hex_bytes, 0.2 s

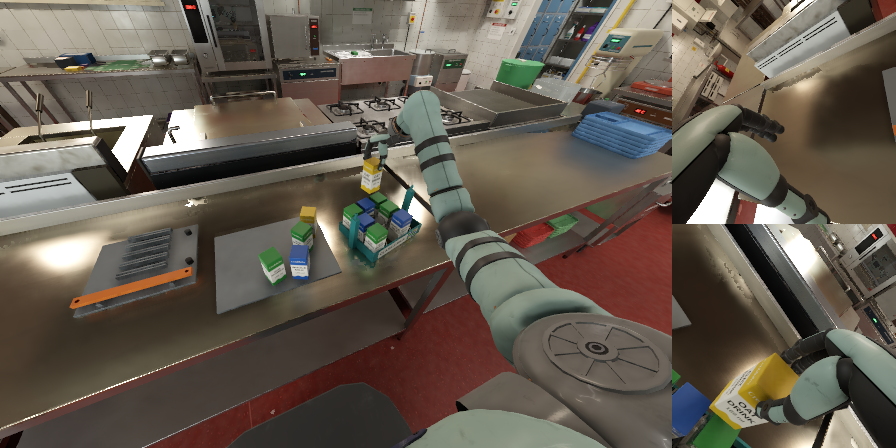R 126 346 606, 0 100 0, -60 0 80, 39, tips 13 18 106, 21 69 107, 2 69 109. L -612 232 88, 0 100 0, 88 0 -47, 81, tips 13 10 103, 18 -89 104, 3 -90 105. Base. Head -22 41. Camera 568, 2 71 71, 100 -3 0

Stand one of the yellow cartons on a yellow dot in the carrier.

7F87FB802800800800B3C8008008008008008008008008008078097FB8008008000008008008008008008008008008007A35C9801800800
